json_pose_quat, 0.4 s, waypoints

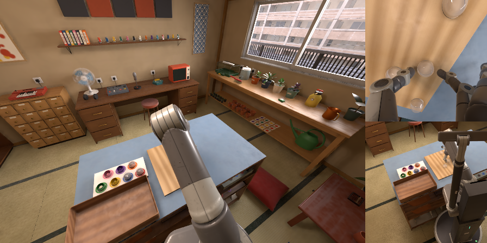R 633 -22 54, 1 -1 -100, 57 -82 2, 54, tips 0 -40 176, 30 125 157, 0 37 178, -30 125 157. Base. Camera 24 135 854, 77 -20 -61, -25 -97 0
{"arm": {"position": [0.633, -0.022, 0.054], "rotation": [0.008, 0.954, 0.301, 0.002], "gripper": 0.054, "thumb": [0.000, -0.040, 0.176], "index": [0.030, 0.125, 0.157], "middle": [0.000, 0.037, 0.178], "ring": [-0.030, 0.125, 0.157]}, "base": [0.000, 0.000, 0.000]}

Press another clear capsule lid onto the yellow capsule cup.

{"arm": {"position": [0.633, -0.022, 0.040], "rotation": [0.008, 0.954, 0.300, 0.003], "ring": [-0.030, 0.124, 0.157]}, "base": [0.000, 0.000, -0.001]}
